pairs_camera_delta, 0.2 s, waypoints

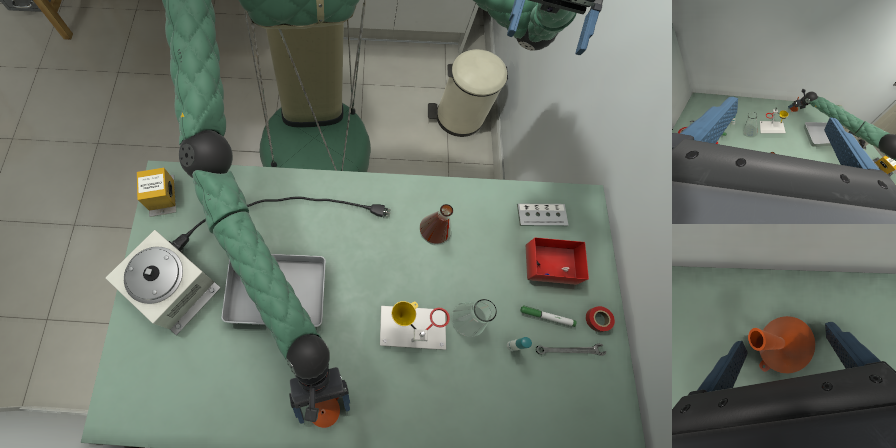R -29 436 1033, 14 79 60, -97 23 -8, 99. L 367 -325 768, -31 95 -10, -95 -30 8, 110. Camera 1149, -1 -35 -94

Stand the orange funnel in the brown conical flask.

R: position x=+1 y=+4 z=+8 rotation rx=-0.1 ry=+0.0 rz=+0.0 | L: position x=+0 y=+0 z=+0 rotation rx=-0.1 ry=+0.1 rz=+0.0
